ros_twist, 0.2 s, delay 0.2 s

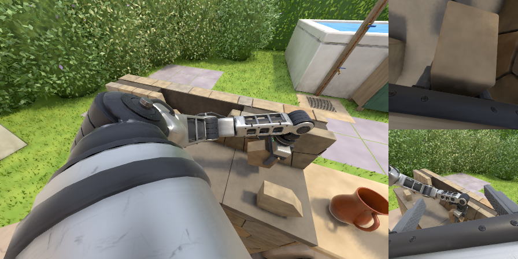R 393 -101 1305, 9 99 -7, 94 -7 33, 110. L 502 224 888, -3 11 -99, 70 71 5, 52. Base. Head 63 43. Camera 78 74 1359, 33 65 -69, 89 -45 0

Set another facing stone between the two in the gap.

right_twist: {linear: {x: 0.000, y: 0.000, z: 0.000}, angular: {x: 0.00, y: 0.00, z: 0.00}}
right_gripper: {position: 0.110}
left_twist: {linear: {x: -0.088, y: 0.107, z: 0.018}, angular: {x: 0.00, y: -0.17, z: 0.69}}
left_gripper: {position: 0.036}
cmd_vel: {linear: {x: 0.000, y: 0.000}, angular: {z: 0.00}}
head: {pan: 0.00, tilt: 0.00}
